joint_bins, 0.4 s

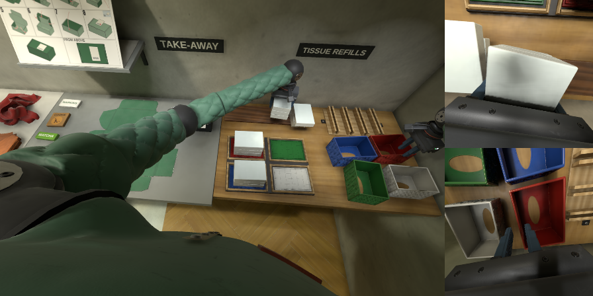R joints 25 49 -22 87 52 -95 82, 763 -571 121, 0 0 -100, 94 34 0, 26. L joints 50 8 -55 67 43 -94 48, 884 -44 94, 1 0 -100, -7 100 0, 81. Torso joints 931. Base. Camera 133 15 825, 50 17 -85, 30 -95 -1

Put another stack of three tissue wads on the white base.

128 128 128 128 128 128 128 60 133 136 122 159 140 111 90 186 128 128 128 128
